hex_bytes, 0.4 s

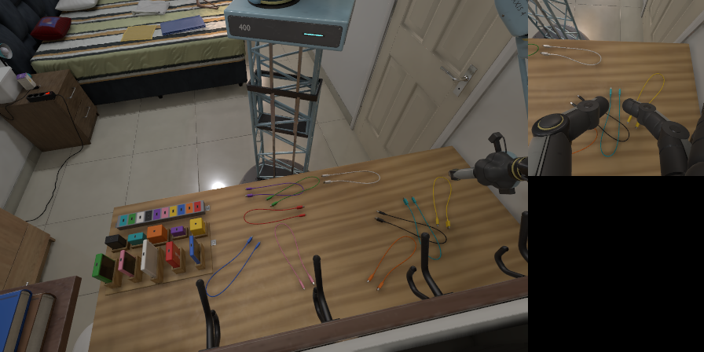R 610 680 483, -6 83 56, 99 -3 14, 18, tips 0 -22 176, 30 122 159, 0 19 178, -30 122 159. Camera 1016, -3 81 58, 100 4 0

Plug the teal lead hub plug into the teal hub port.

77B7FA8CE800800800E1E800800800800800800800800800800800800
